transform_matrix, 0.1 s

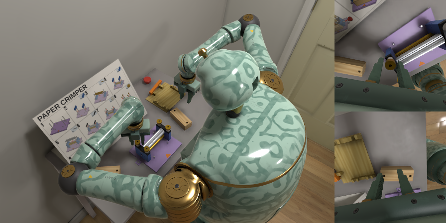R 383 -228 116, 0 0 -100, -100 1 0, 33. L 402 81 106, -1 0 -100, -74 -68 0, 31. Base. Camera -37 448 996, 39 -50 -78, -78 -62 1
right matrix: -0.007 -1.000 0.001 0.383 -1.000 0.007 0.001 -0.228 -0.001 -0.001 -1.000 0.116; gripper: 0.033
left matrix: 0.678 -0.735 -0.008 0.402 -0.735 -0.678 0.004 0.081 -0.008 0.003 -1.000 0.106; gripper: 0.031
base: 0.000 0.000 0.000

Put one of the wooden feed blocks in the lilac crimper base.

right matrix: -0.007 -1.000 0.001 0.383 -1.000 0.007 0.002 -0.229 -0.002 -0.001 -1.000 0.117
left matrix: 0.947 -0.323 -0.001 0.401 -0.323 -0.947 0.003 0.081 -0.002 -0.003 -1.000 0.107
